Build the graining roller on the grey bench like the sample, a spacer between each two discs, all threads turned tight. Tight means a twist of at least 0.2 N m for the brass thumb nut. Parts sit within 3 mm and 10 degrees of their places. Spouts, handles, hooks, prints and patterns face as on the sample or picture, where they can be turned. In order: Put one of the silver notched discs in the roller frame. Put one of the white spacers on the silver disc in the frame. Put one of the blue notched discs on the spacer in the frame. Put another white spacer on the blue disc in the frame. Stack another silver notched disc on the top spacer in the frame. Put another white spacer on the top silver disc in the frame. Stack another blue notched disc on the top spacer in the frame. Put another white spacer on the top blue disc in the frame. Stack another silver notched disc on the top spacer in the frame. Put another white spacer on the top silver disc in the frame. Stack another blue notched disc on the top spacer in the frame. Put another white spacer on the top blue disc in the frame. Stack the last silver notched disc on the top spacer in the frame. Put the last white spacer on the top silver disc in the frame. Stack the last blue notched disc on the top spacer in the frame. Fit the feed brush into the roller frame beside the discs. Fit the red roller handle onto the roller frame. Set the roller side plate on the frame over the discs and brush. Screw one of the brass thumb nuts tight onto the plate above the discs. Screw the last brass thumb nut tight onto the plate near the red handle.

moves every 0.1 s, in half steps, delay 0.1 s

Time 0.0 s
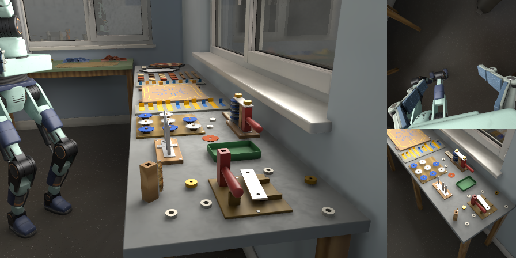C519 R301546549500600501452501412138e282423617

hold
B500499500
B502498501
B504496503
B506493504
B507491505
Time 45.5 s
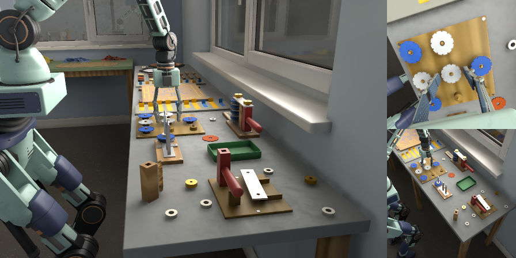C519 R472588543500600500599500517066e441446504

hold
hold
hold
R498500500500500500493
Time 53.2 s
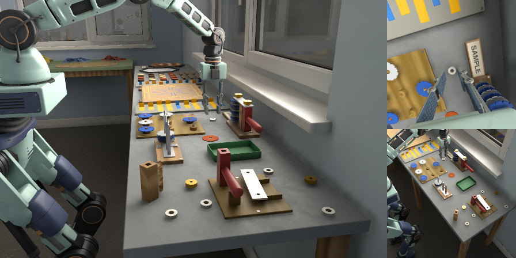C519 R516585559499600500599501517036e456474510

R500500500
R502506500
R502518500
R502528498
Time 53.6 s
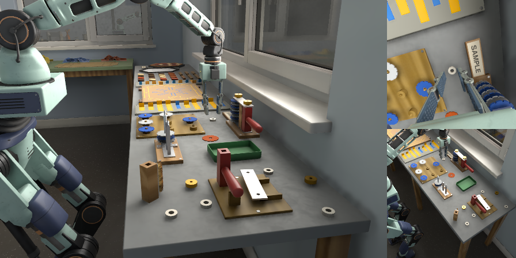C519 R516585559500600500599500517036e456474510

R502528498
R502520500
R500512502
R500506500
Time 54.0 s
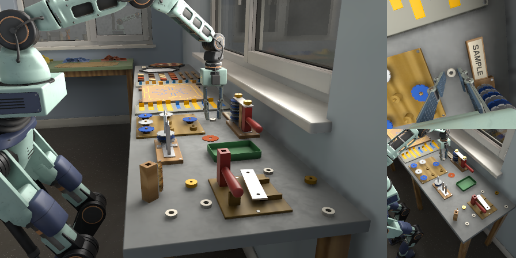C519 R517590559500600500599500517036e457478511

R500502500
R500500500500500500482
hold
R500500500
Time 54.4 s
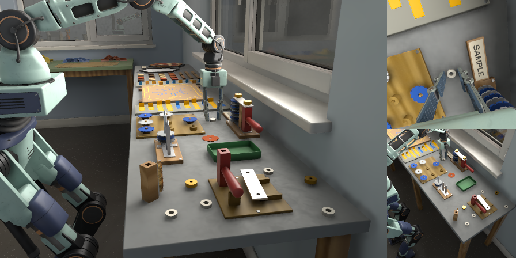C519 R517591559500600500599500517036e457478511

hold
hold
hold
hold
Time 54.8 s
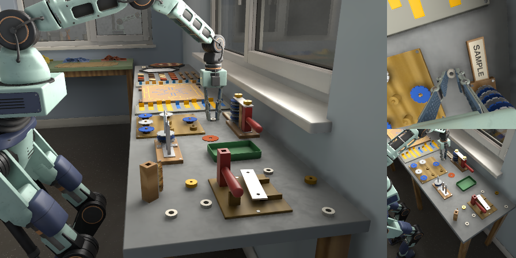C519 R517591559500600500599500517023e457478511

hold
R498476498
R496450496
R491424487
R485416476
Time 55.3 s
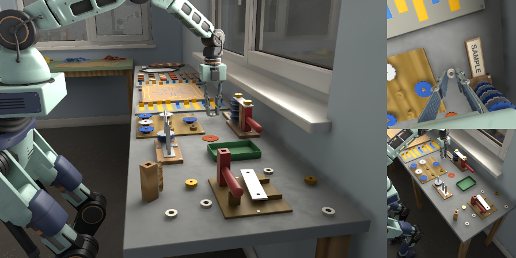C519 R516586558500600500599500517023e456474510

R474416459
R464424442
R455440431
R450452424
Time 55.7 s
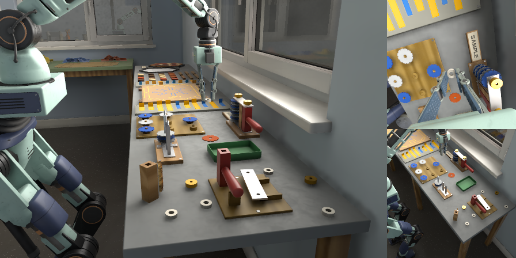C519 R510567548501600500599499517023e450457502

R447462418
R449470418
R447478416
R445482413
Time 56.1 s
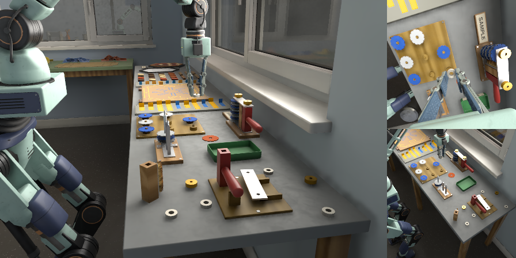C519 R499559530501600500599499517023e440441490

R445488411
R445490411
R445494413
R445496413
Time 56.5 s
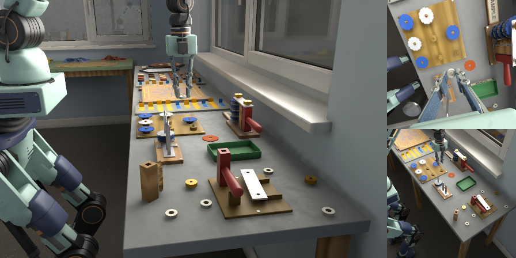C519 R488557514500600500599500517023e428431480

R449500416
R450506420
R464514444
R481518470
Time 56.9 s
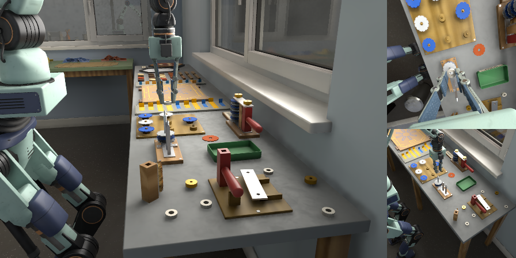C519 R477557495500600501599500517023e418425474

R493514487
hold
hold
hold
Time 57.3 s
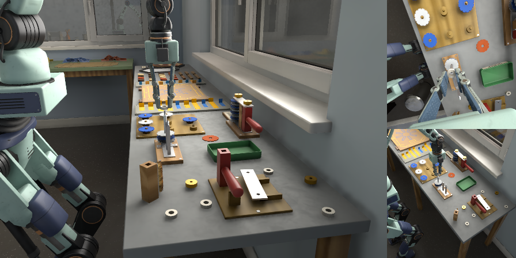C519 R474559491500600500599500517023e417425472

R502510500
R502520500
R502526500
R500526502
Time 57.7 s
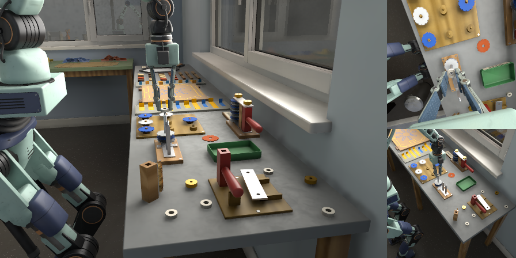C519 R475562491499600500599501517023e419426472

R500526500
R500532500
R500546500
R500558500
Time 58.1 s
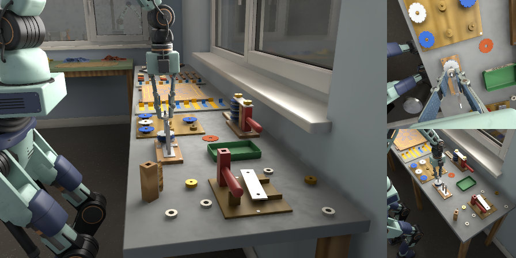C519 R475569491500600500599500517023e424429472

R500554500
R500540500
R500524500
R500512500
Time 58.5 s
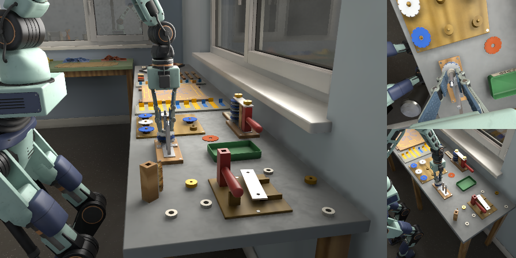C519 R475579491499600500599501517023e432434473

hold
hold
R500500500
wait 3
R500500500500500500510
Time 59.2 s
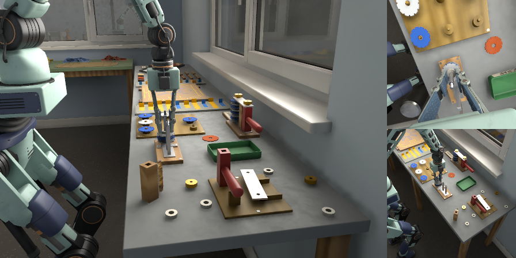C519 R475580491500600500599500517023e432435473

R500500500500500500509
hold
hold
R500492500500500500536
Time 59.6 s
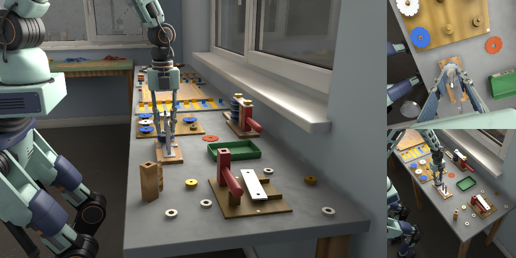C519 R475580491500600500599500517032e432435473

R500470500
R500444500
R500420500
R493416509
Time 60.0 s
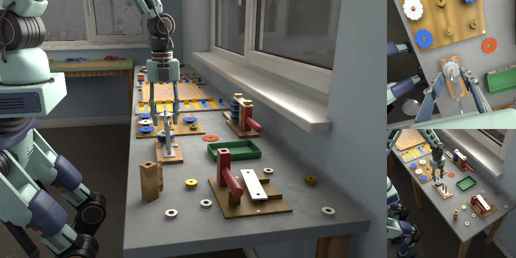C519 R475571491500600500599500517056e428431473

R474440533
R457472558
R447500575
R443518582
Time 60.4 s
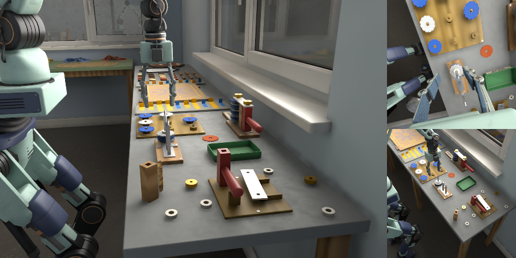C519 R468560500500600500599500517068e416424476

R443536578
R451552565
R462570550
R476574532
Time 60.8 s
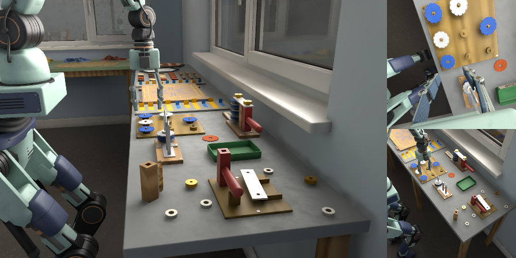C519 R458567514500600499599500517068e418425484

R488562515
R497538506
R500518502
hold
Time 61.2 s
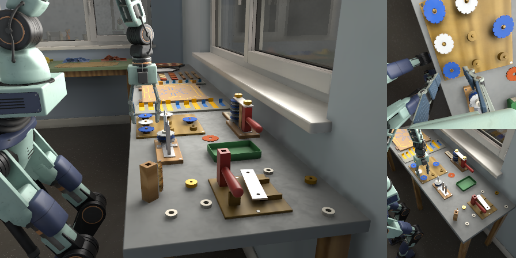C519 R455580519500600500599500517068e427431492

hold
hold
R500520500
R500538500
R500534500
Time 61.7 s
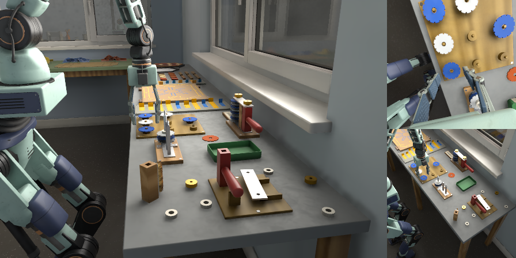C519 R455582518500600500599500517068e429432493

R500518500
R500508498
hold
R500500500
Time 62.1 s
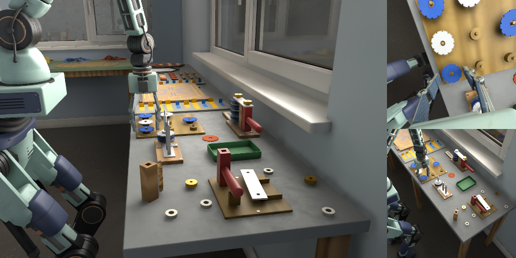C519 R455588518500600500599500517068e432436496

R500498500500500500482
hold
R500500500
hold
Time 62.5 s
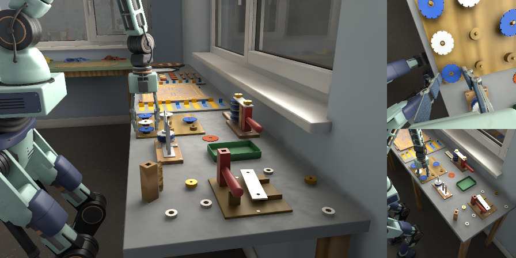C519 R455587518500600500599500517061e432436496

hold
hold
R500500500500500500493
R500500500500500500504
hold
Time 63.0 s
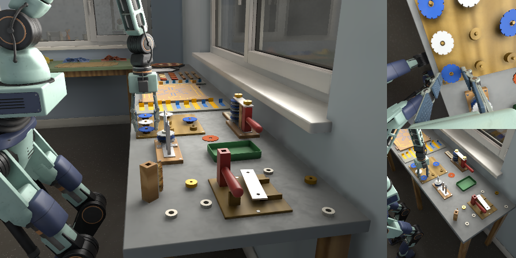C519 R455587518500600500599500517056e432435496

hold
hold
hold
R500476500
R500450498
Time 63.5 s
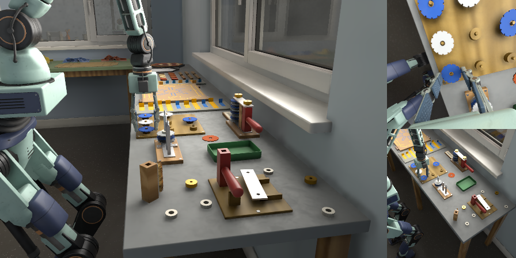C519 R455587518500600500599500517056e432435496

R505424492
R514410483
R526408467
R536420450
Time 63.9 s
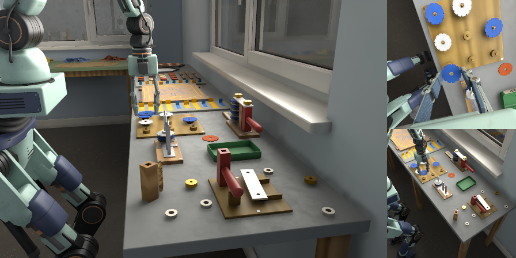C519 R457570516500600500599500517056e422427487

R548442433
R557460424
R559480420
R555494424498500500500
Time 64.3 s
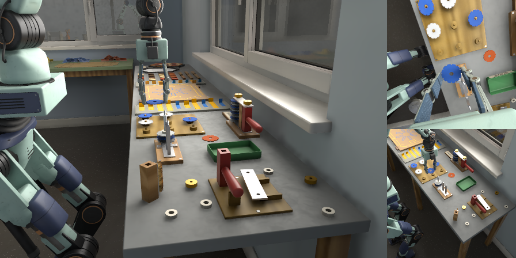C519 R467558502499600501599500517056e414423477

R538510446
R521520470
R509514489
R502504498
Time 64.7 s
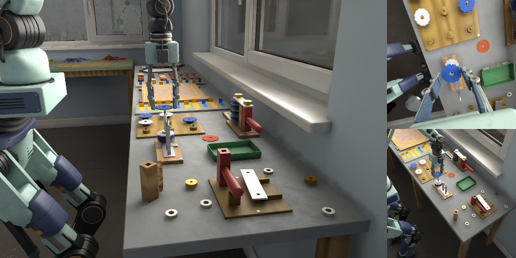C519 R474561491499600500599501517056e418426472

hold
hold
R500512500
R502524500
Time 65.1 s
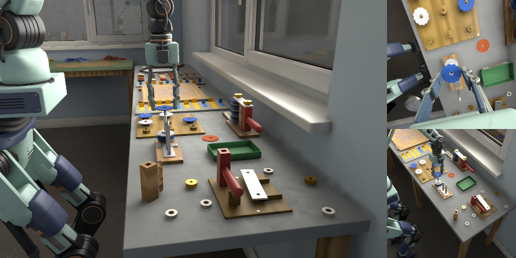C519 R474561491500600500599500517056e419426472

R502530500
R500530500
R498538500
R500548500
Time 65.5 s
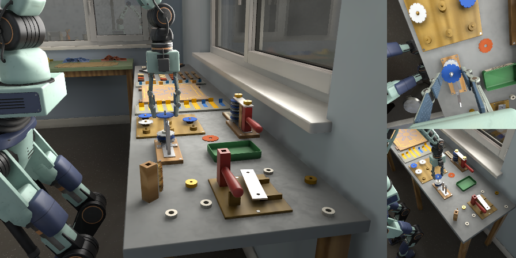C519 R475568491500600500599500517056e423428472

R500554500
R500550500
R500534500
R500514500
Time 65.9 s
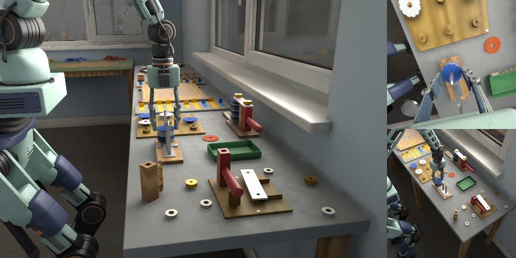C519 R475578491499600500599501517056e431434472

R500502500
hold
hold
R500500500
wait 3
R500500500500500500510
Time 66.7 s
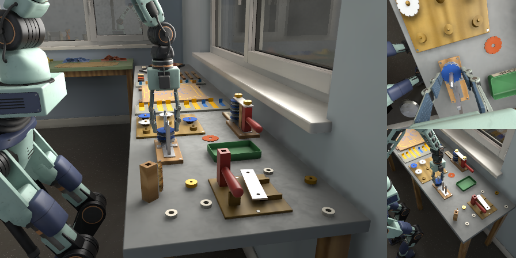C519 R475579491500600500599500517056e432435473

R500500500500500500508
hold
hold
R500490500
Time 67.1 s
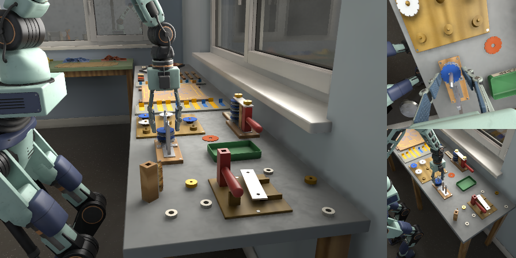C519 R475579491500600500599500517064e432435473

R498468500
R498438500500500500472
R498412500
R504410486500506502500
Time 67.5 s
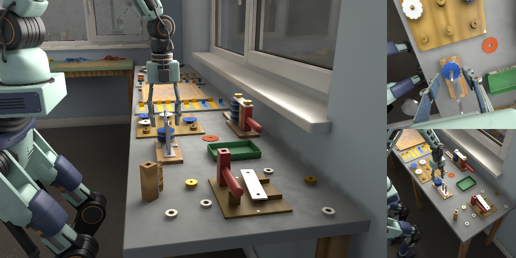C519 R475572491500600500599500517059e427431472

R515432453500520502500
R527466422500530500500
R533486403500536500500
R531498401500538500500
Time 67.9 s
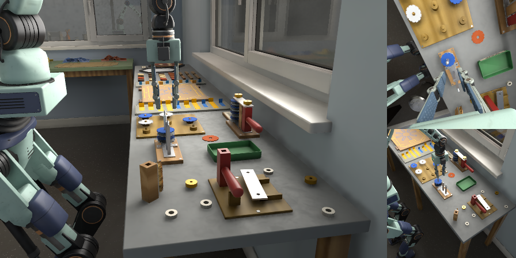C519 R477558485500600500600500507036e417425469

R533504399500538500500
R533504401500538500500
R531506403500538500500
R531508401498536500500
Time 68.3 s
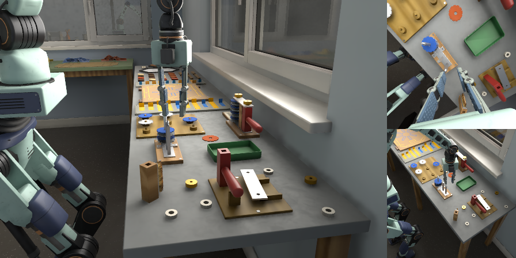C519 R484558463499600500598501479036e420429462

R531510401498536500500
R533512401498538498500
R533516403498538498500
R531520405498536498500
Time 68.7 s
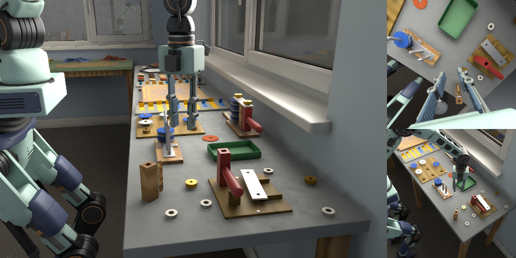C519 R491559442499600500588501453036e425435454

R530526407500536500500
R530534407500538500500
R528544409498538498500
R525554420498536498500
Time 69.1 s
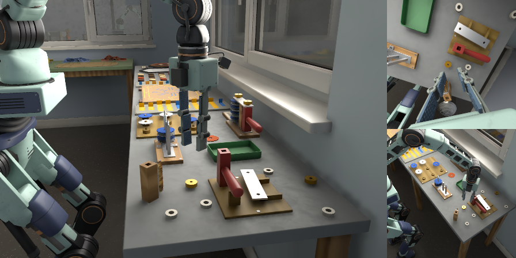C519 R499565418499600501569501427036e432445445

R521566436498536498500
R517574454498532498500
R509562477498522498500
R503540494498514498500
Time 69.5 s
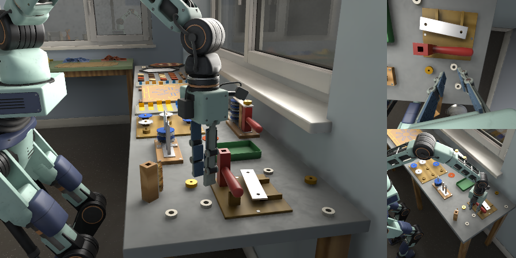C519 R503579404500600500547501412036e440459438

R500518500
hold
R500500500
hold
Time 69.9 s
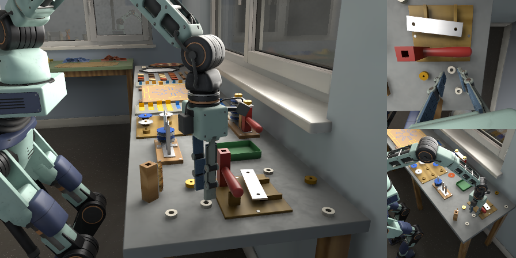C519 R503585403500600500542500409036e441462438

R502508500
R502526500
R502538500500500502500
R502530500
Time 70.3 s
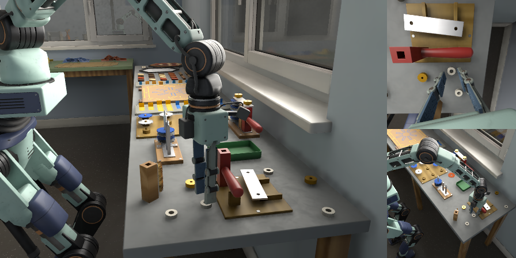C519 R504587403501600500542499409036e442463437

R502516500
hold
hold
R500500502500500500482
